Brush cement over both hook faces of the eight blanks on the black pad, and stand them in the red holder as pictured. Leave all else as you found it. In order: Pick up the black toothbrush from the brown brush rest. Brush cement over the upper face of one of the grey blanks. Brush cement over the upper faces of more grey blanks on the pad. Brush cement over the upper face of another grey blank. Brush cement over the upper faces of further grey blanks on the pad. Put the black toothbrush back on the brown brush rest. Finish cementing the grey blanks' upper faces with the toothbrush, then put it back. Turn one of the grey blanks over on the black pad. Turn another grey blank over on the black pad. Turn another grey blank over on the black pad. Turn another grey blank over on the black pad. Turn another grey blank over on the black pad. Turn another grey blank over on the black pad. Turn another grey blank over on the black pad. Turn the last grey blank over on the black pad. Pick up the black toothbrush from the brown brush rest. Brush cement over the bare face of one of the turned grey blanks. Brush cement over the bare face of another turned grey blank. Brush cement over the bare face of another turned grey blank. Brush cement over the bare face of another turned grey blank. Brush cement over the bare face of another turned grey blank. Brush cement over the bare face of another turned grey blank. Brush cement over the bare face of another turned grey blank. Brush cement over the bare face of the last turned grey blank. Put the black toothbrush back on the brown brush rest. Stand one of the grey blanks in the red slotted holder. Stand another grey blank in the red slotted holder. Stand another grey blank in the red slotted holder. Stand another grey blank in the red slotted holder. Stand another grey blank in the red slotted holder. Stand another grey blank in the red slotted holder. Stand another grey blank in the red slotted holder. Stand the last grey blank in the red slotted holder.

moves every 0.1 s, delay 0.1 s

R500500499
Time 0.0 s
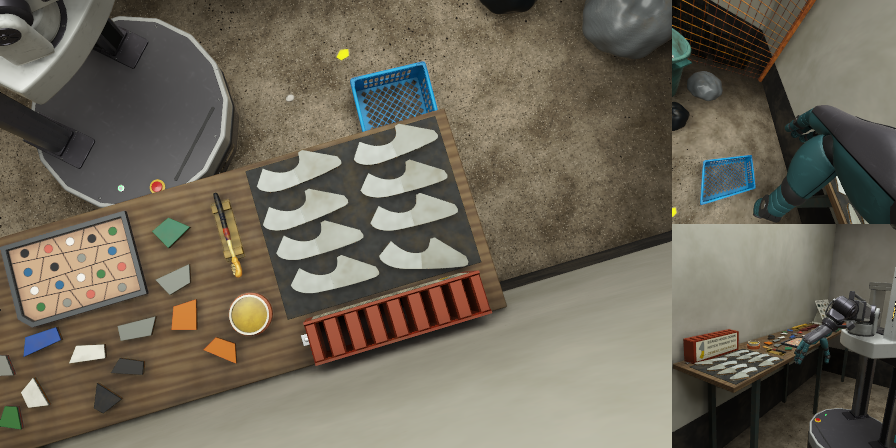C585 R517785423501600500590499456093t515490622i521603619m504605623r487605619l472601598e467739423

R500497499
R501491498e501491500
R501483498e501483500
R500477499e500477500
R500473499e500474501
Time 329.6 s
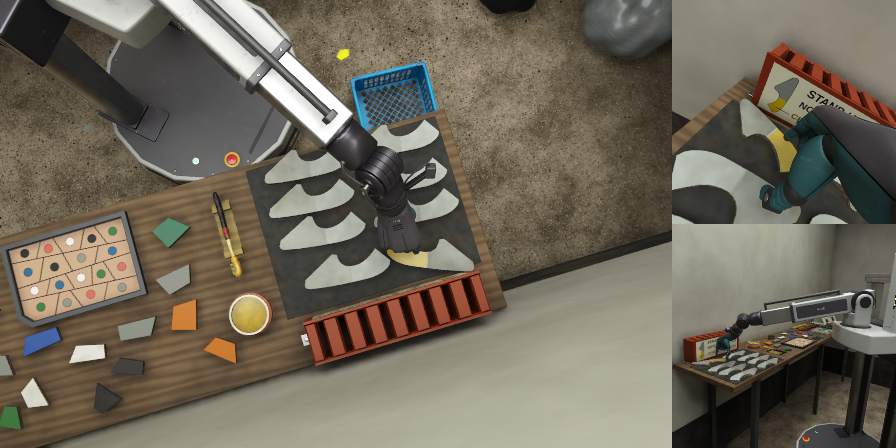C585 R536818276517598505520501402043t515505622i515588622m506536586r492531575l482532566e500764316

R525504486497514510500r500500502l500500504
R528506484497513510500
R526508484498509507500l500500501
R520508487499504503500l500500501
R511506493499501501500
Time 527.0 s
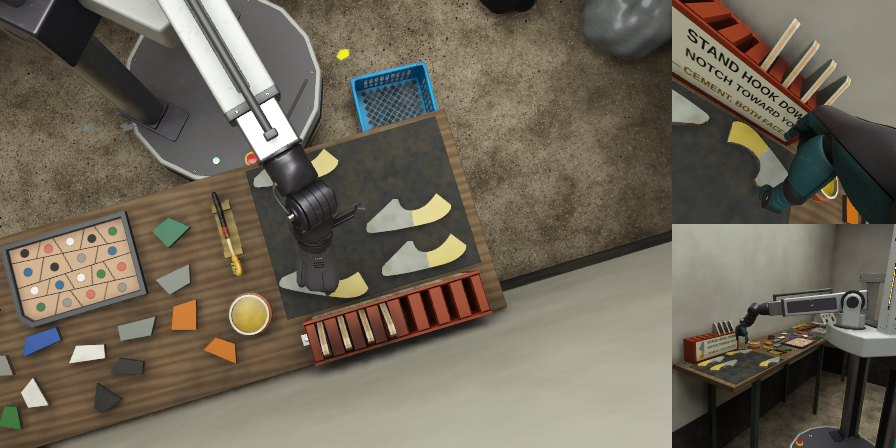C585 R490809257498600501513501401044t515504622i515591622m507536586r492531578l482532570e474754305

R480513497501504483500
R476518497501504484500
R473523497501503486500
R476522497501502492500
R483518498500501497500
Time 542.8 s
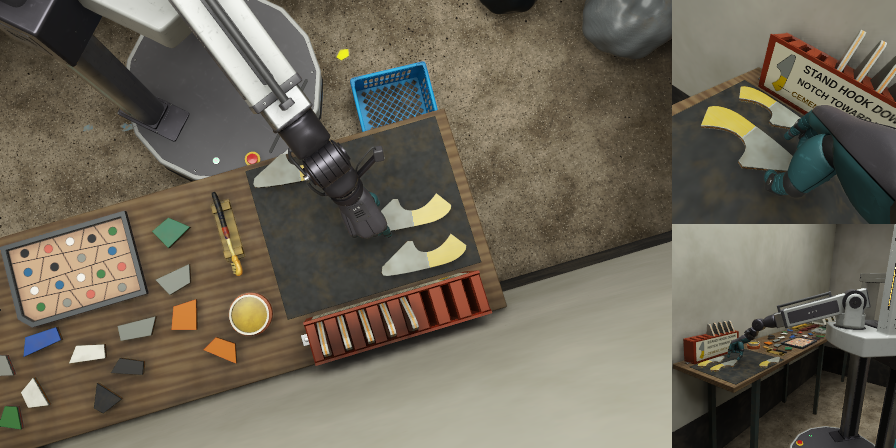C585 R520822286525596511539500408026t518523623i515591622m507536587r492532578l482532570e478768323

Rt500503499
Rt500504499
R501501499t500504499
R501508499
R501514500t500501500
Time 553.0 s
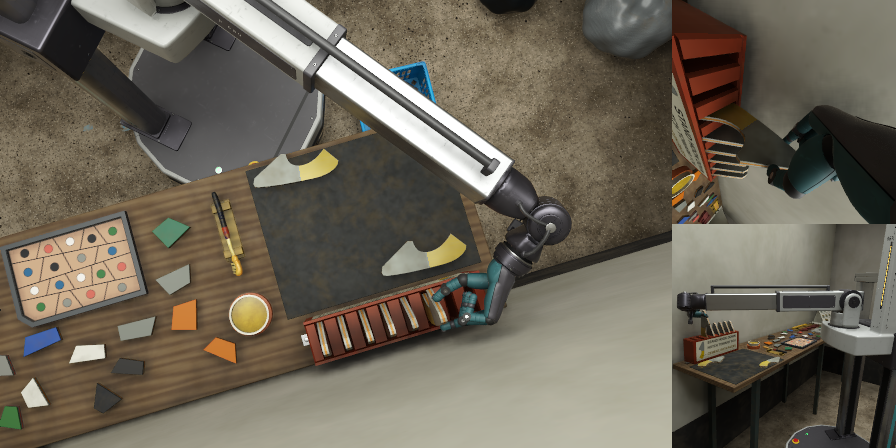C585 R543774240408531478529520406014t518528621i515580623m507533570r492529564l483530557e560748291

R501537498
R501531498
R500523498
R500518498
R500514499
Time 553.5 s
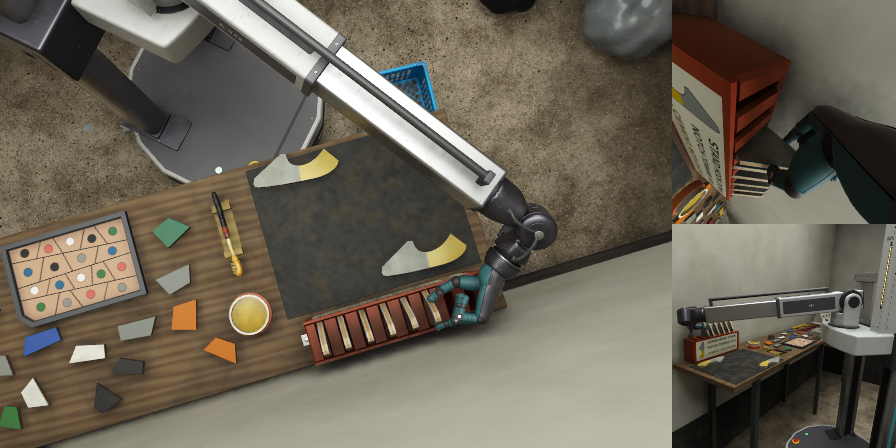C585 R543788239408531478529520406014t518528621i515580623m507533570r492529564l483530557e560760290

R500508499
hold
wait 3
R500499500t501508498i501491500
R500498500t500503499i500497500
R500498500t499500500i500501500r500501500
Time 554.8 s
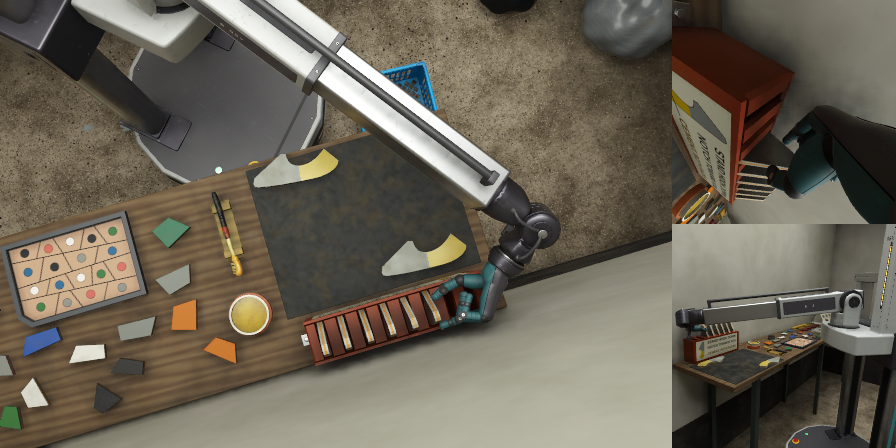C585 R547789241408532478529519406016t518527622i515583623m507533570r493529565l483530557e564760291

R506474502t498482500i500511498m500502511r499501506l500500505
R502481500t498482500i500511498m500502511l500501508
R500490499i501506499m499502508r500501503
Rt499494500m499502505r500501503
Ri500499500m500501503r500501503
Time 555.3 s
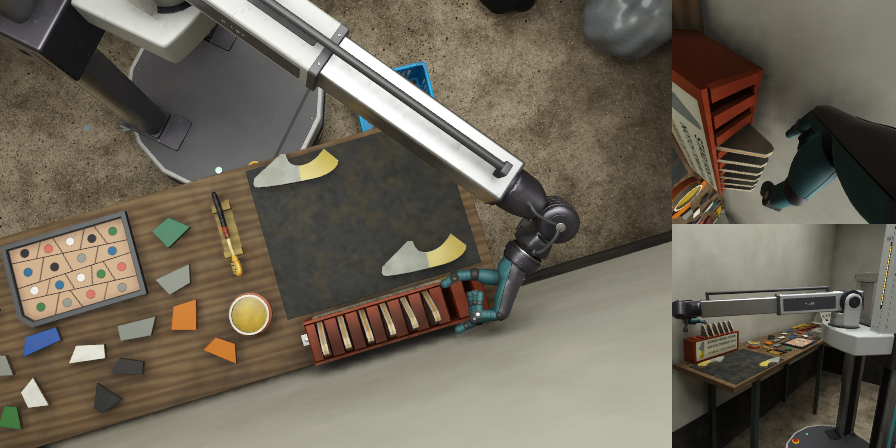C585 R549779242408532478529520406045t515505622i515596621m506535584r492530573l483531565e566752292

R500500500i500498500m500501502r499501503l500501502
Rr499501503l500501502
Ri500498501l500501502
Ri500498501r500500502l500501502 B499500500
Ri500497501r500500501l500501502 B493500500
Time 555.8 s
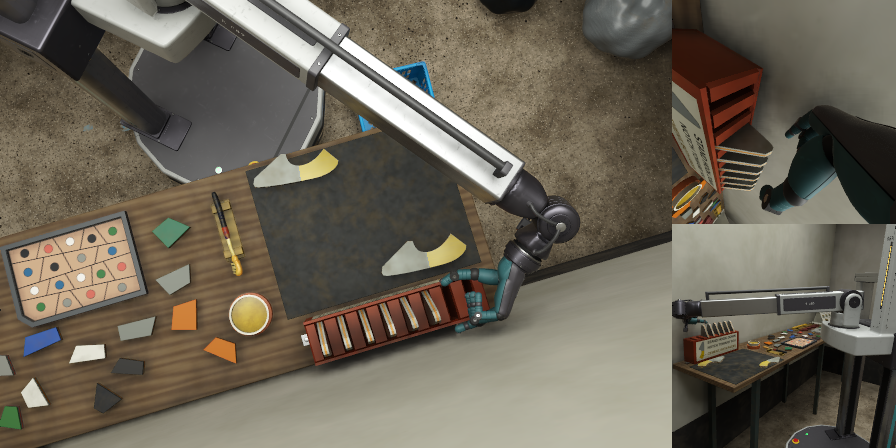C585 R549779242408532478529519406046t515504622i515593621m506536586r491532577l482532568e566752292

B482499500
B469498500
Rl500500501 B459497500
B450497499
Rl500500501 B443497499
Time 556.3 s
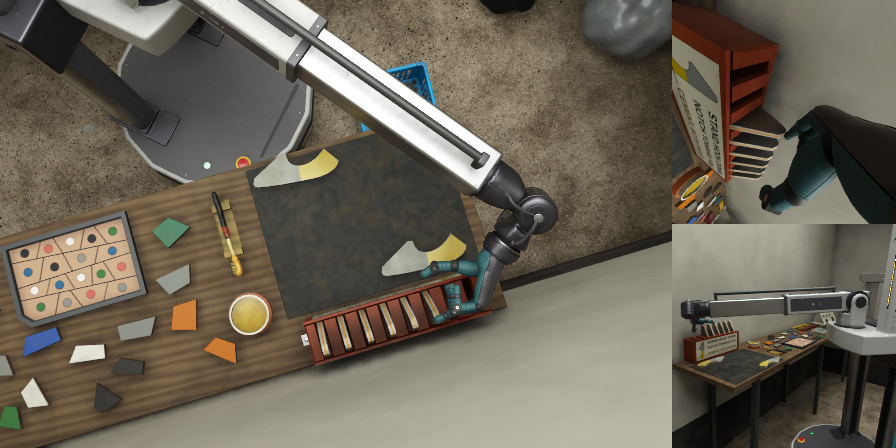C585 R538779247408532478529520406045t515504622i515591622m506536586r491532578l482533569e554752296

Rl500500501 B439497500
B436497500
B436497499
B439496499
B446496500
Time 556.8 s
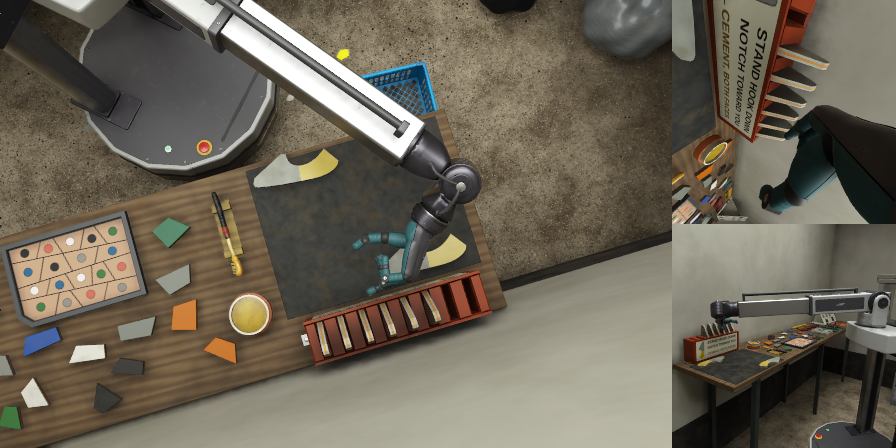C585 R504778261408532478529519406045t515504622i515591622m506536586r491532578l482532570e517752311

B453497500
B461498500
B472499500
B485500500
hold
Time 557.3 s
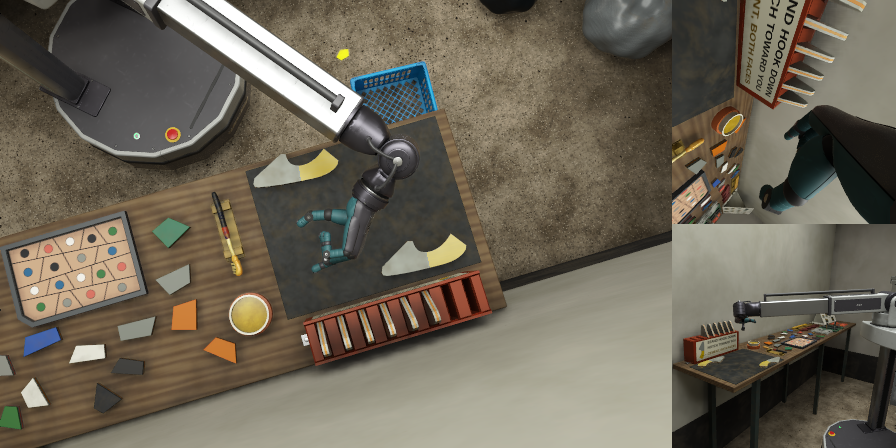C585 R484778269408532478529519406045t515504622i515591622m506536586r491532578l482532570e501753319

hold
hold
hold
hold
hold
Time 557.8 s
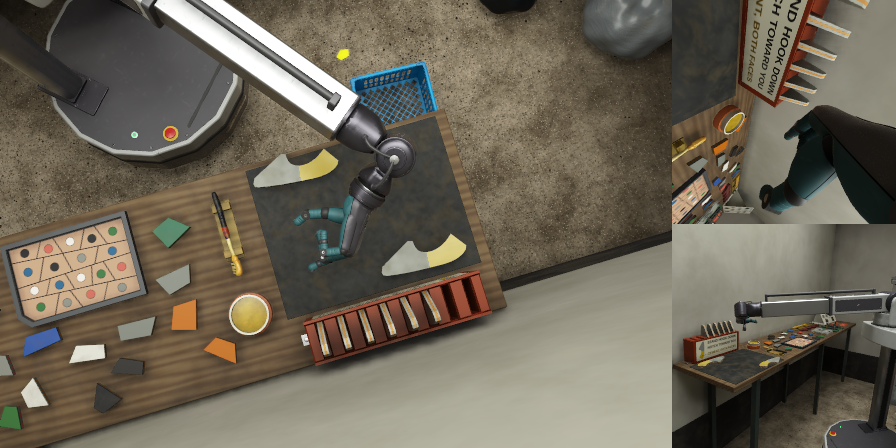C585 R484779269408532478529519406045t515504622i515591622m506536586r491532578l482532570e500752319

hold
R498502503501500496500
R496505506502500492500
R493508509503501488500
R492510512504501485500
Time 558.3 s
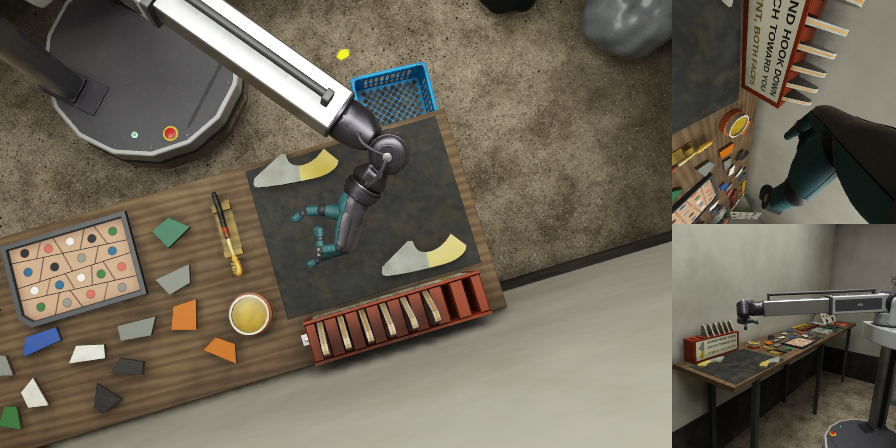C585 R483781271412542480530519407045t515504622i515591622m506536586r491532578l482532570e496750320

R491511513504501483500
R490511514504501483500
R490511514505501483500
R490511513505501482500
R490512513504501482500
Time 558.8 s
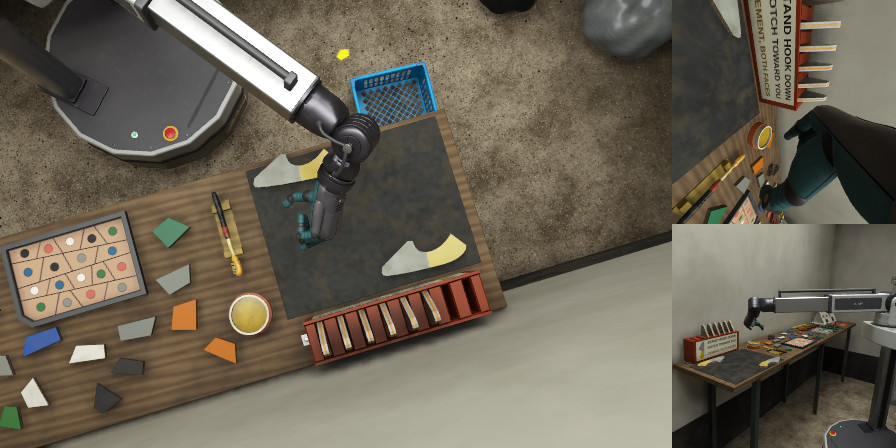C585 R478788279430570486535516407045t515504622i515591622m506536586r491532578l482532570e481746326

R490513513504501483500
R490513513505501483500
R490512513505501482500
R489512513505501482500
R489513513504501483500
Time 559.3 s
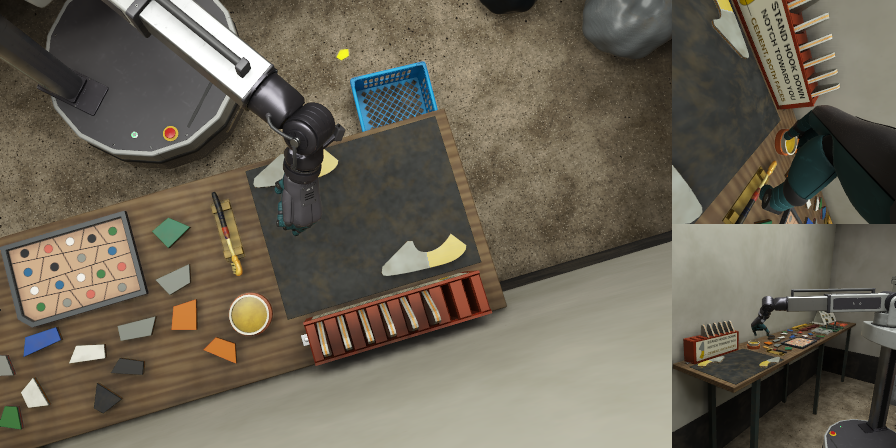C585 R474795286453588492537512408045t515504622i515591622m506536586r491532578l482532570e466745329

R490513513504501483500
R489513513505501483500
R489513514505501482500
R489514514505501482500
R490514514504501482500
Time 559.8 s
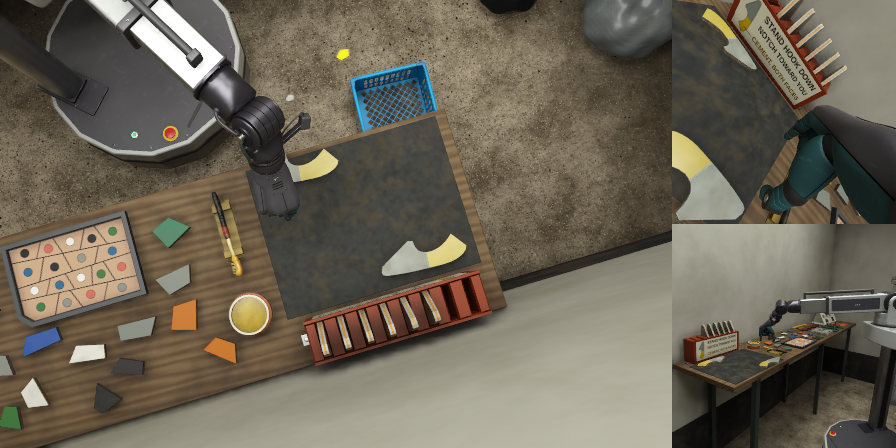C585 R469803294484599501539507408045t515504622i515591622m506536586r491532578l482532570e446749334

R489514513504501483500
R489515514505501483500
R488518515505501483500
R486523519504501485500
R485529522503501487500
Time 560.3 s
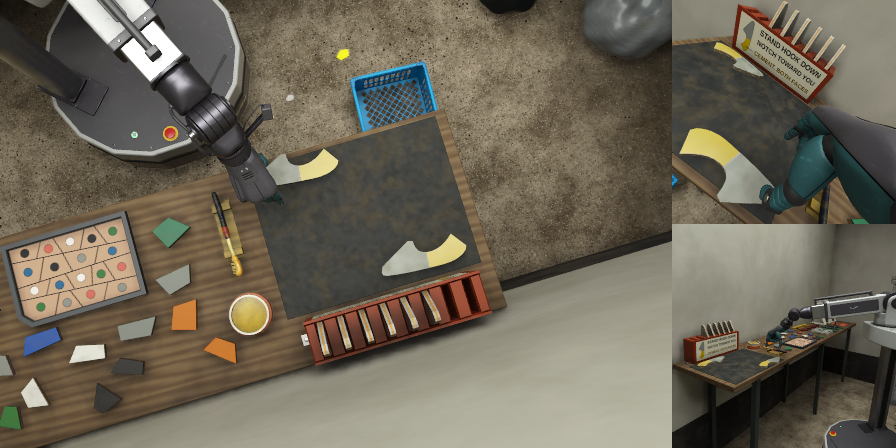C585 R463814304519598509539501408045t515504622i515591622m506536586r491532578l482532570e423760342

R488526519
R492520513501500498500
R497511507
R499504502
hold
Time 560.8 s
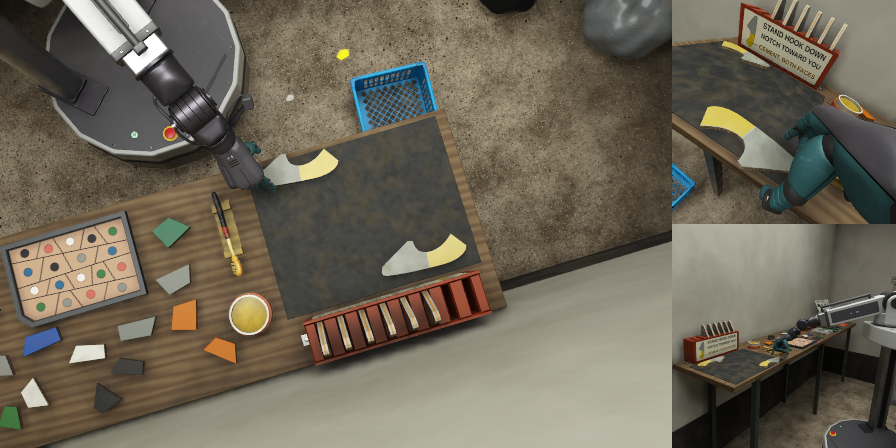C585 R459822311526596511539500408045t515504622i515591622m506536586r491532578l482532570e417768347

hold
Rt501503500
Rt502512501
Rt501512501
Rt501512501
Rt501509500
hold
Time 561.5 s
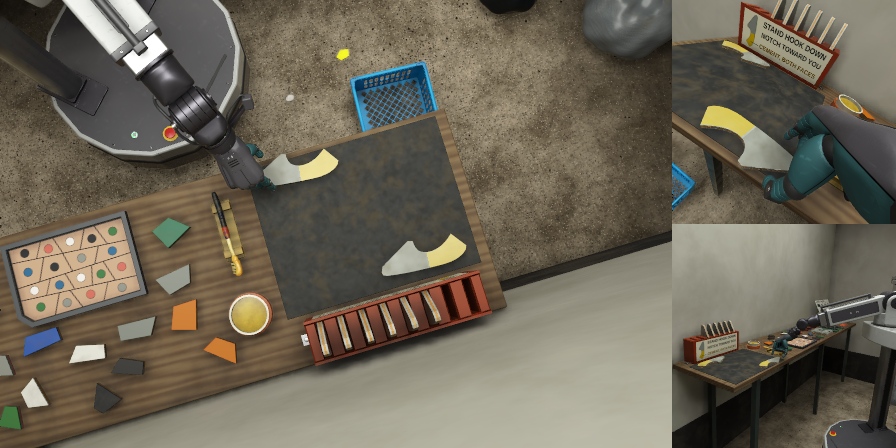C585 R459822310525596511539500408033t516516623i515591622m506536586r491532578l482532570e417768347

Rt501504500
Rt501504500
Rt500504500
Rt500504499
hold
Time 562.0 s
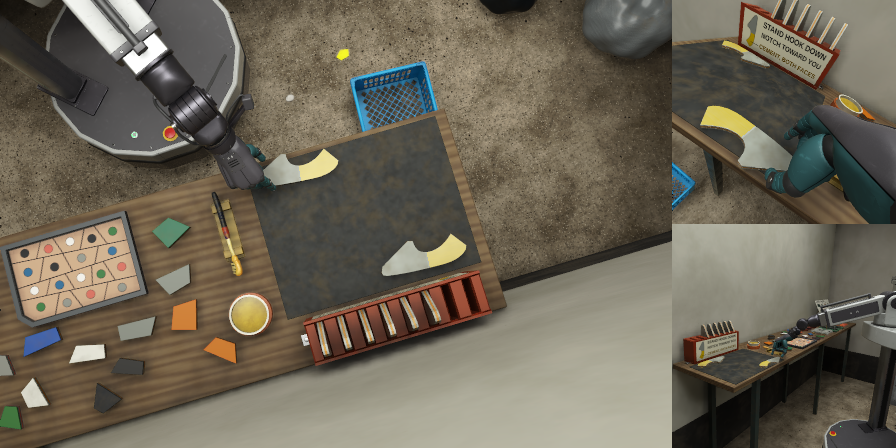C585 R459822310525596511539500408024t518524623i515591622m506536586r491532578l482532570e417768347

Rt501503499
R501502500t501503499
R501508500t500502500
R501514500
R501517499
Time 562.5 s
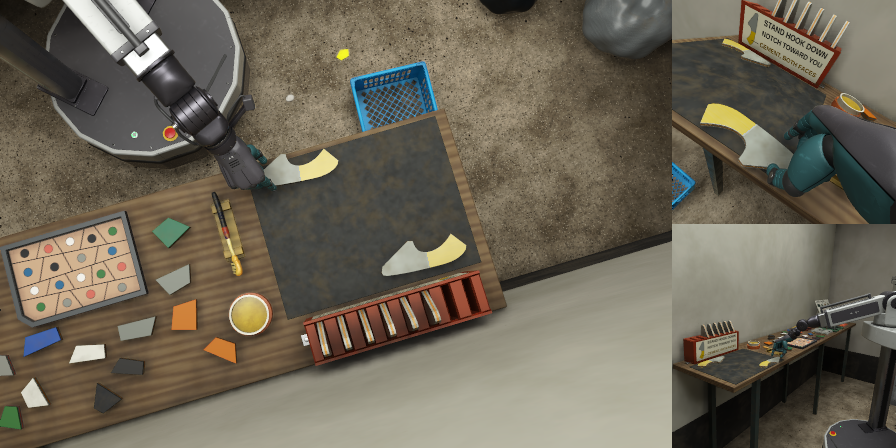C585 R459826311525596511539500408020t518529622i515591622m506536586r491532578l482532570e417770347

R500515499
R500509500t500499500
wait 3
R501502499
hold
Rt500501500
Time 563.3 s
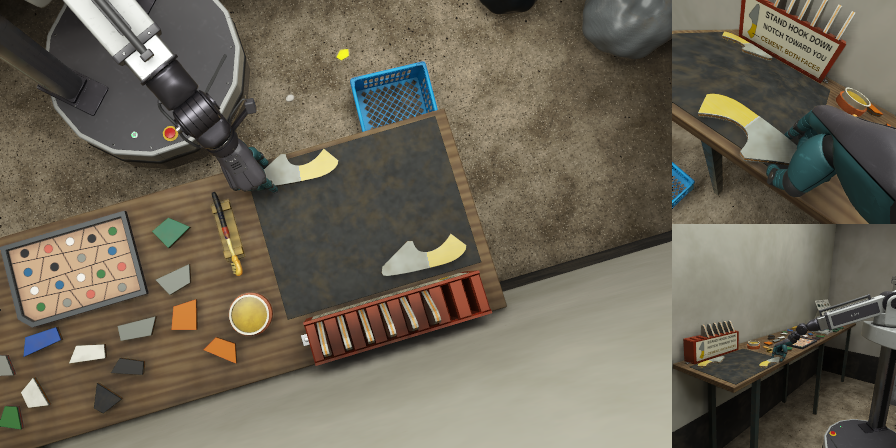C585 R459830311525596511539500408020t518528622i515591622m506536586r491532578l482532570e417774347

Rt500503499
hold
hold
Rt497498501i500497501
Rt497499501i500495501
hold
Rt498501500
Ri500495501
Rt498502500
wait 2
Rt499502500
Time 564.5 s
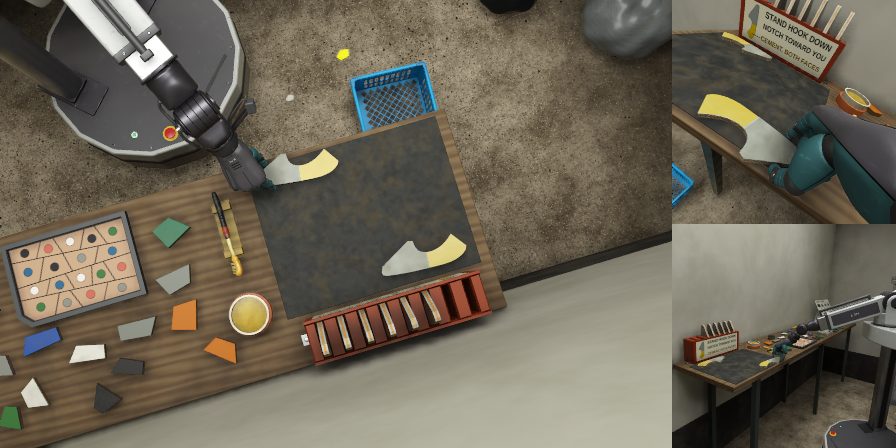C585 R459830310526596511539500408017t516530622i515588622m506536586r491532578l482532570e417774347

hold
Rt499503500i499500500
hold
hold
Rt498503499
hold
hold
Rt499503500
hold
hold
Rt499504499
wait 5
Rt499501499
Rt499504498i501495501r500499499
Rt500509496i501489501m500498496r500499496l501499497
Rt500513495i501485501l502499496
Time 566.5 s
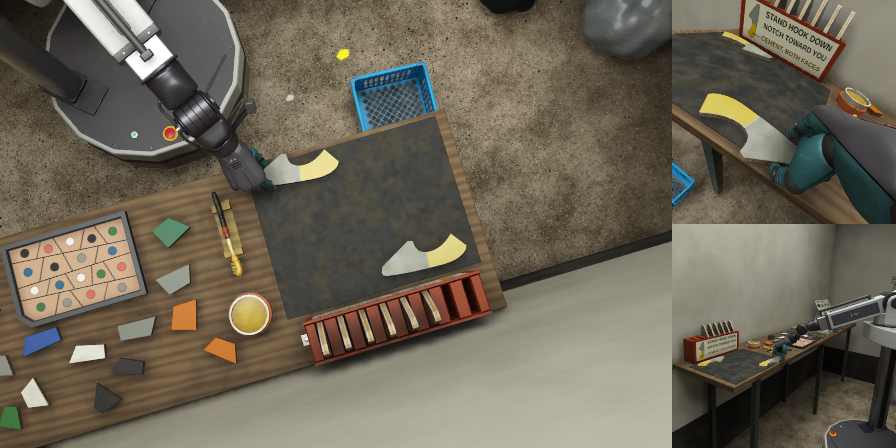C585 R459830311525596511539500408015t516533622i515588622m506536586r491531578l482532569e417774347

Rm500498496r500499496
R501498500500500501500m500498496r500499496l502500496
R501491499500500503500m501499496r500499496l501499496
R503478499500501506500t501511497i501491501m501499496r500499496l501499496
R506464500500502510500t500506498i500496500m500499496r500499496l501499496
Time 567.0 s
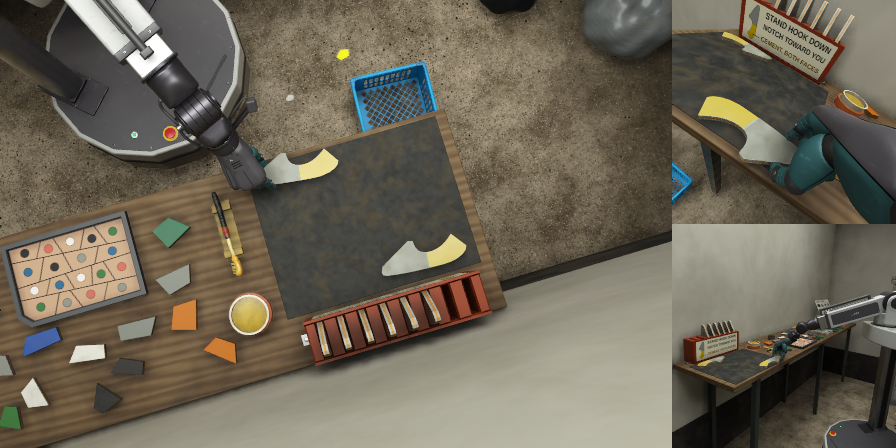C585 R459827310523597510538501408012t515533621i515586623m507533579r491530573l483531563e418772347

R508453500499503513500m500499496r500499496
R508449499499503515500t501507498i500494501m500499496r500499496l500501498
R507449499500503516500t502509497i501493500m500500496r500499496
R507450499499503516500t502510497i501491501m500500497r500500496l500501499
R508458498498501516500t502511497i501490501m500500497l500500499
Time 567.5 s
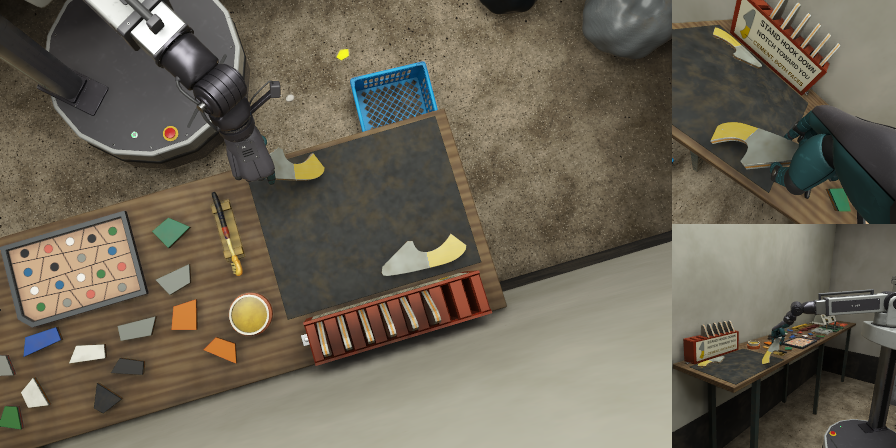C585 R462801311498600509531509406011t516533621i515586623m507532573r492528568l483531558e431749348

R510470496498500517500t502512496i501488501r500500497
R511480495497499518500t501511496m500500498r500500497
R511487495496498518500t501514495i501488500l501500500
R511491495495498518500
R511494495495498517500
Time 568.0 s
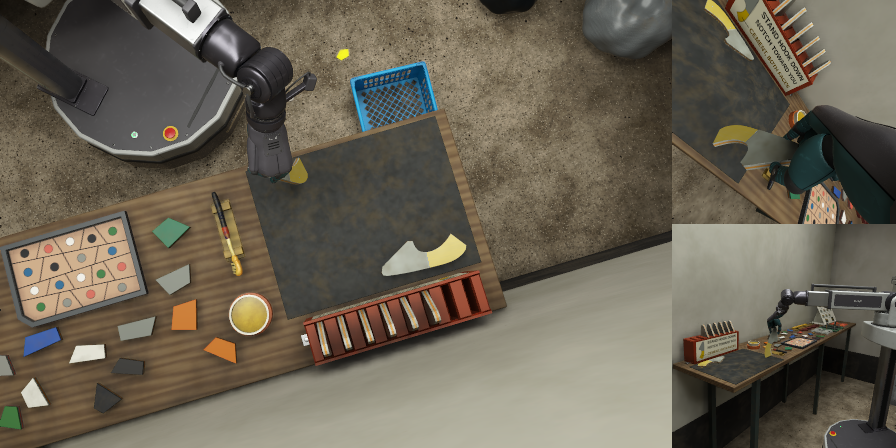C585 R466787308466594502529512405011t516533622i515585623m507532570r492528565l483531557e449736347

R511496495495498517500
R511497495495497518500
R511497494495497518500
R511497494495498517500
R510498494495498517500
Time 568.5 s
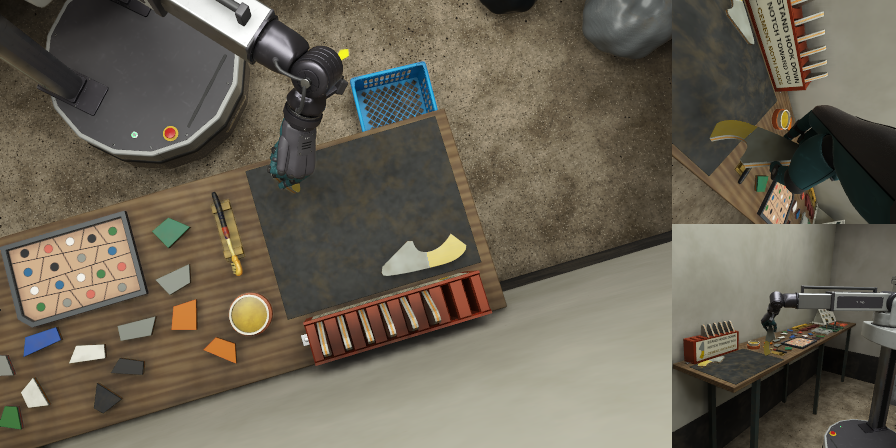C585 R471784305435575491528513405010t516534622i516586623m507532570r492528565l483531557e471740348

R511498495495497517500
R510498494495497517500
R510499495495498517500
R509499494495498517500
R509498494495497517500
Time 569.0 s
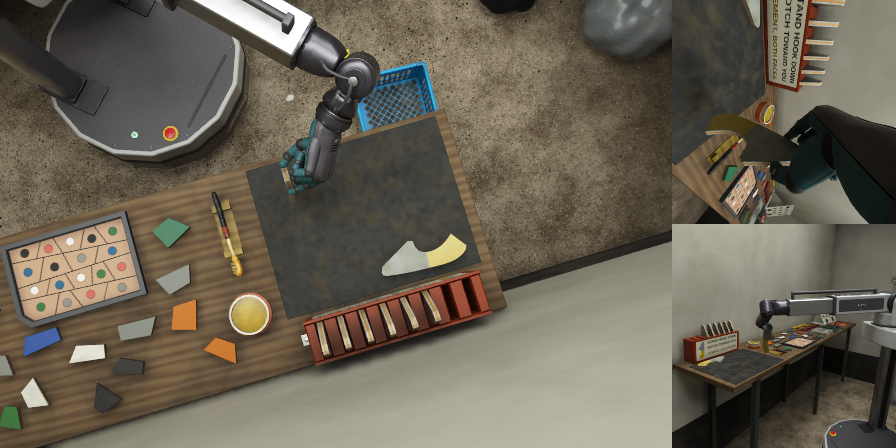C585 R475782302417553482528512405010t516534622i516586623m507532570r492528565l483531557e484747348

R508499495496498515500
R506499497497499511500
R503499497498499507500
hold
R500500499
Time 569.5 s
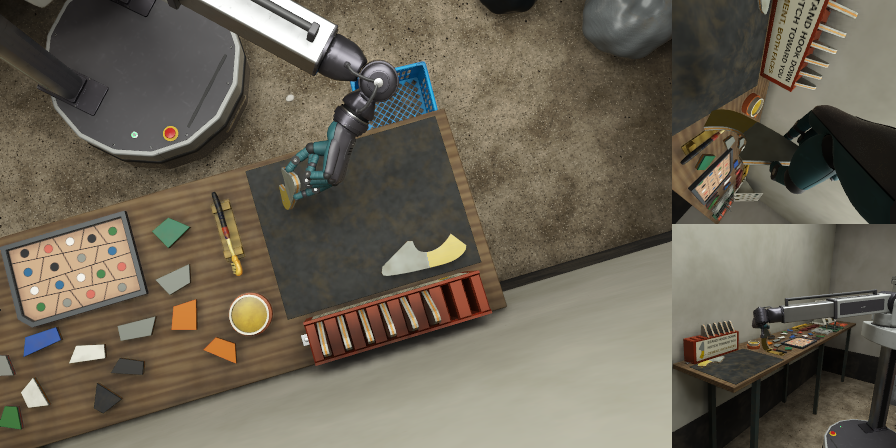C585 R478781300408533477528513405010t516534622i516586623m507532570r492528565l483531557e492755348

hold
hold
R499500504
R497500508
R498500506
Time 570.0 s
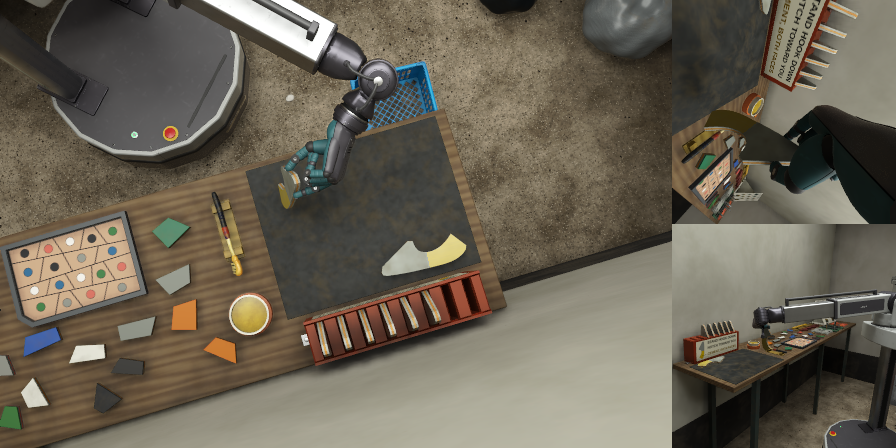C585 R477781302408533477528513405010t516534622i516586623m507532570r492528565l483531557e492755350

hold
hold
hold
B502500500
B509500500
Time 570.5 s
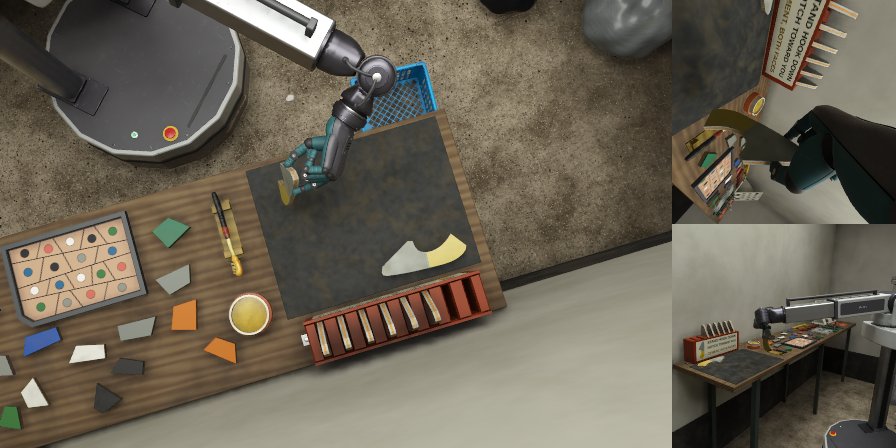C585 R477781303408533477528513405010t516534622i516586623m507532570r492528565l483531557e492755350

B519500500
B529501500
B537501500
B545501500
Rt502513496i499487501r500501498 B551501500
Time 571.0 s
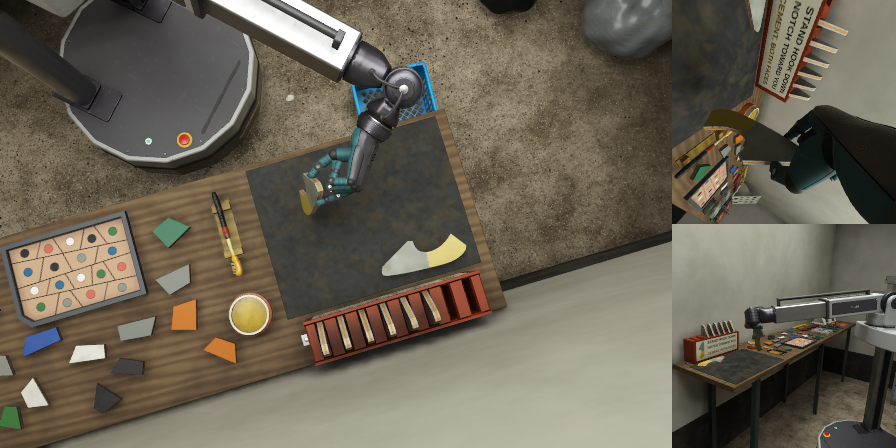C585 R493781295408533477528513405010t516534622i516586623m507532570r492528565l483531557e507755343

B557501500
B560501501
B562502501
B560502500
B559501500
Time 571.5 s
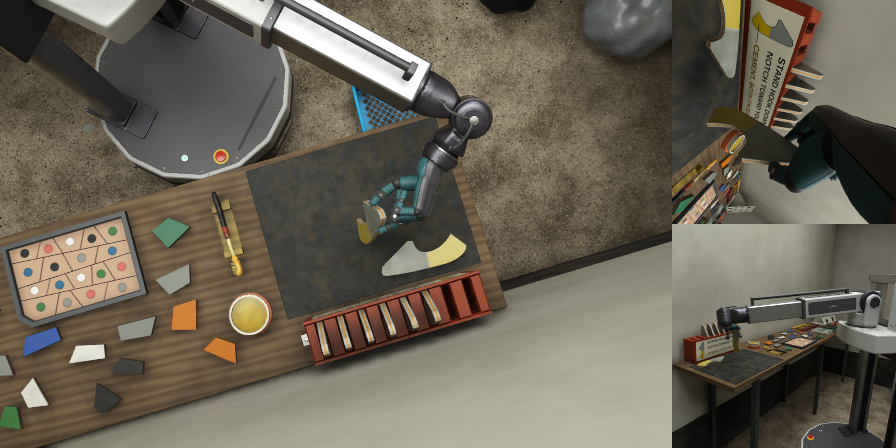C585 R522781282408533477528513405010t518533622i514585623m507532570r492529565l483531557e537755330

Rt500515494i502488500 B555501500
R499499499 B550501500
B543501500
Rt499513495 B535500500
B526500500
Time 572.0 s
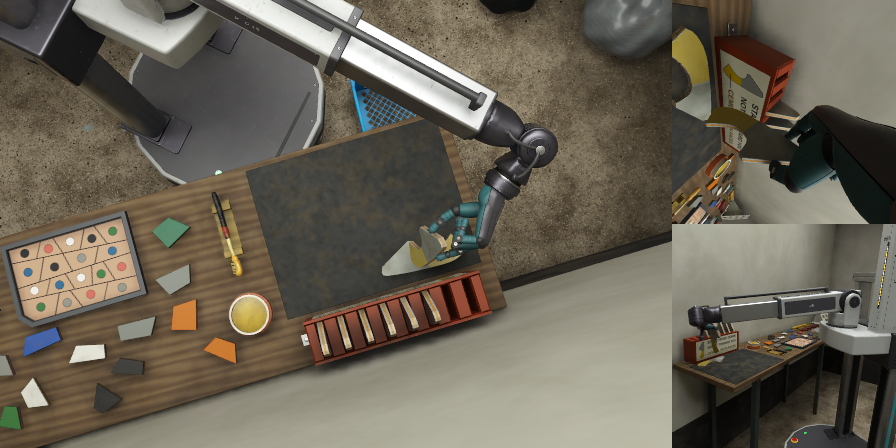C585 R544781272408533477528513405010t517535622i515586622m507532570r492529565l483531557e557755320

B517500500
hold
hold
hold
hold
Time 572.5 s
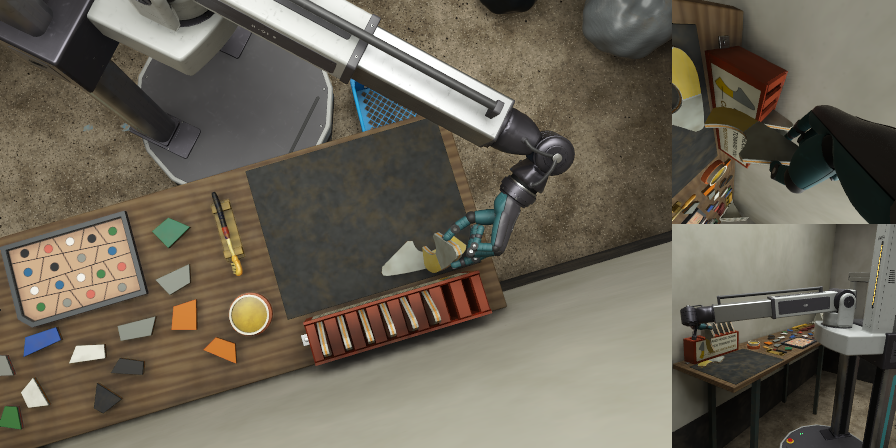C585 R549781269408533477528513405010t516535622i515586622m507532570r492529565l483531557e564755317

hold
R499491498501500498500
R497480496501501495500
R496468494502501492500
R495459492503501490500
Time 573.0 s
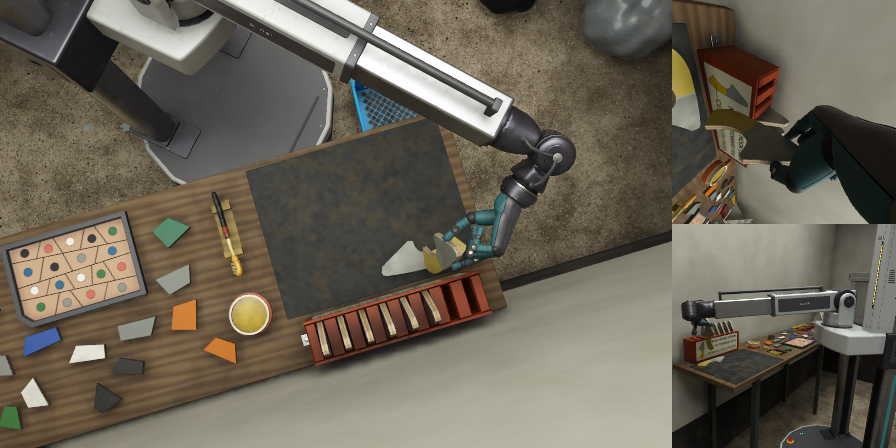C585 R549775268410538478528513405010t516535622i515586622m507532570r492529565l483531557e562750316

R494456492503502490500
R494457493503502490500
R496467494502501492500
R497478495501500495500
R499488497501500498500
